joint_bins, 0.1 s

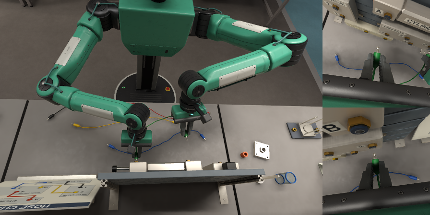R joints 78 24 -70 97 -124 96 -116, 675 -73 185, 43 0 -90, 0 -100 0, 13. L joints 120 30 -106 106 -92 80 -95, 616 110 298, 44 8 -90, 18 -98 0, 13. Torso joints 588. Base. Camera 828 -72 939, -44 13 -89, 3 99 13

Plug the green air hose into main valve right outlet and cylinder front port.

128 127 128 126 128 127 127 0 128 128 128 128 128 128 128 0 128 128 128 128
